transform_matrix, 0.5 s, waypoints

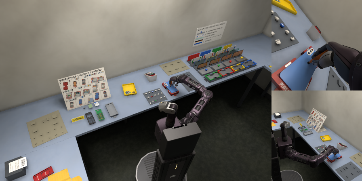R 587 -268 891, 17 1 -99, 91 39 16, 0, tips 13 33 104, 22 46 106, 5 44 104, -9 36 47, -18 35 43. Base. Camera -698 486 2276, 67 -20 -72, -28 -96 1
matrix: -0.382 0.909 0.169 0.587 0.922 0.386 0.007 -0.268 -0.059 0.159 -0.986 0.891; gripper: 0.000; thumb: 0.013 0.033 0.104; index: 0.022 0.046 0.106; middle: 0.005 0.044 0.104; ring: -0.009 0.036 0.047; little: -0.018 0.035 0.043
base: 0.000 0.000 0.000

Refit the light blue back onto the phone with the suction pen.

matrix: -0.382 0.909 0.165 0.588 0.922 0.386 0.008 -0.268 -0.057 0.155 -0.986 0.895; thumb: 0.014 0.045 0.099; index: 0.019 0.037 0.102; middle: 0.005 0.039 0.102; ring: -0.008 0.036 0.047
